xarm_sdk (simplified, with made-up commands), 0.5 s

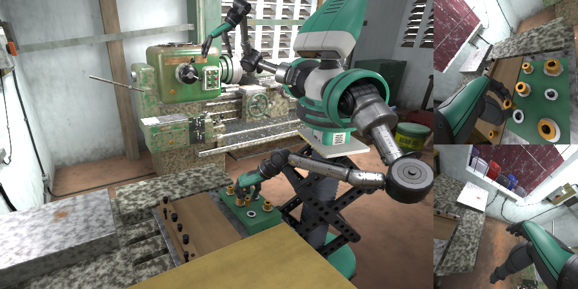R 455 -202 587, 0 0 -100, 100 0 0, 96, tips 15 -12 123, 21 106 124, 4 106 125, -13 107 122, -28 104 102. L 390 217 118, 0 0 -100, -90 44 0, 16, tips 14 -30 124, 24 -61 125, 6 -62 126, -11 -42 56, -22 -42 51. Base. Camera 581 959 683, -9 -90 -42, -99 10 -1
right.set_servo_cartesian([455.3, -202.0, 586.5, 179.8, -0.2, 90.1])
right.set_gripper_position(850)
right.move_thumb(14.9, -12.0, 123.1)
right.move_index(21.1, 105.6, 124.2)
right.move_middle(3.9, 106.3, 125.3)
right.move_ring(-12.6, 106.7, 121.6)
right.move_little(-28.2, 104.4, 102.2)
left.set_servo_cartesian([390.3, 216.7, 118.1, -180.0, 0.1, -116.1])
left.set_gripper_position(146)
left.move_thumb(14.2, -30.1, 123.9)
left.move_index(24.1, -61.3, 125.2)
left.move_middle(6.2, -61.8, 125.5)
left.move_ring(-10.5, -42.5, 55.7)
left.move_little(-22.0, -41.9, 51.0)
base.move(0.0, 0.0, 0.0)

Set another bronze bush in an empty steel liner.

right.set_servo_cartesian([455.6, -202.4, 586.3, 179.8, -0.1, 90.1])
left.set_servo_cartesian([375.4, 234.4, 96.1, -180.3, -0.2, -115.5])
left.set_gripper_position(18)
left.move_thumb(15.8, -47.2, 118.7)
left.move_index(21.9, -52.4, 122.5)
left.move_middle(5.8, -53.8, 121.4)
left.move_ring(-10.3, -42.4, 55.7)
left.move_little(-21.6, -41.8, 51.0)
base.move(0.1, 0.0, 0.0)
